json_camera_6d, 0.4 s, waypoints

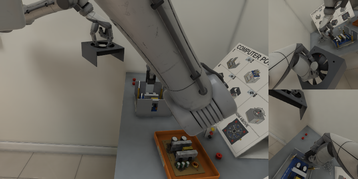R 76 -65 760, -5 90 42, -3 -42 90, 4, tips 16 38 134, 26 58 135, 7 58 135, -11 47 60. L -149 -212 801, -7 86 50, -96 8 -28, 22, tips 14 -24 134, 16 -75 135, 7 -49 67, -11 -47 60. Base. Camera 438, 7 -86 -50
{"right": {"position": [0.076, -0.065, 0.760], "rotation": [-0.998, -0.033, -0.050, -0.032, -0.425, 0.905], "gripper": 0.004, "thumb": [0.016, 0.038, 0.134], "index": [0.026, 0.058, 0.135], "middle": [0.007, 0.058, 0.135], "ring": [-0.011, 0.047, 0.060]}, "left": {"position": [-0.149, -0.212, 0.801], "rotation": [0.278, 0.500, -0.820, -0.958, 0.080, -0.275], "gripper": 0.022, "thumb": [0.014, -0.024, 0.134], "index": [0.016, -0.075, 0.135], "middle": [0.007, -0.049, 0.067], "ring": [-0.011, -0.047, 0.060]}, "base": [0.000, 0.000, 0.000]}

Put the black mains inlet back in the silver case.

{"right": {"position": [0.074, -0.053, 0.767], "rotation": [-0.999, -0.030, -0.039, -0.022, -0.423, 0.906], "gripper": 0.000, "thumb": [0.013, 0.059, 0.126], "index": [0.023, 0.047, 0.130], "middle": [0.006, 0.050, 0.131], "ring": [-0.011, 0.047, 0.060]}, "left": {"position": [-0.149, -0.213, 0.800], "rotation": [0.278, 0.501, -0.820, -0.958, 0.080, -0.275], "gripper": 0.007, "thumb": [0.005, -0.053, 0.124], "index": [0.020, -0.048, 0.125], "middle": [0.007, -0.048, 0.068], "ring": [-0.011, -0.047, 0.060]}, "base": [0.000, 0.000, 0.000]}
